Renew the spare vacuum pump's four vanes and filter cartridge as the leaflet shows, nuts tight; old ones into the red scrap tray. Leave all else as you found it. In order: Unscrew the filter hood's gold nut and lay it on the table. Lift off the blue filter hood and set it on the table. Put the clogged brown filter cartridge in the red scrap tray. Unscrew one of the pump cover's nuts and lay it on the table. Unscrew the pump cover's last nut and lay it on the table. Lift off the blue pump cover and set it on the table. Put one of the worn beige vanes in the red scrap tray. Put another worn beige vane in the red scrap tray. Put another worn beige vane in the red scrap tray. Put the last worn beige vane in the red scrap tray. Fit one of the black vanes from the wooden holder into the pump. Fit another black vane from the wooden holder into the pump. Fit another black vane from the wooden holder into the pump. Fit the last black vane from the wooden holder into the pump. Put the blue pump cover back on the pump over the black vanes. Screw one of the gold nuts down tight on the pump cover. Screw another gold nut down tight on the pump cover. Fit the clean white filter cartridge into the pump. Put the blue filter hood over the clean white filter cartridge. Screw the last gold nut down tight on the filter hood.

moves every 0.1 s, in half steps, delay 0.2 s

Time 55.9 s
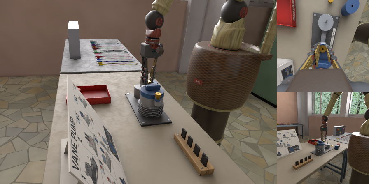C525 R519589477500600501589499545025e567429502

R499498502499400502500
R499498502500380500500
R499498502500378500500
R499498502500376500500
R500498500500376500500
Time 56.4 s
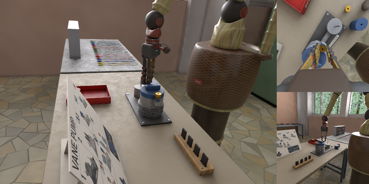C525 R519589477500600500551500586024e567429502

R500498500500378500500
R500498500500378500500
R502498501499376502500
R502498501499376502500
R502498501502378501500
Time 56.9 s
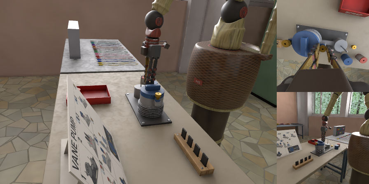C525 R519589477500600500445500583024e567429502

R501498503502378501500
R501498503501376503500
R501498503499378502500
R501498503499378502500
R501498503501378503500
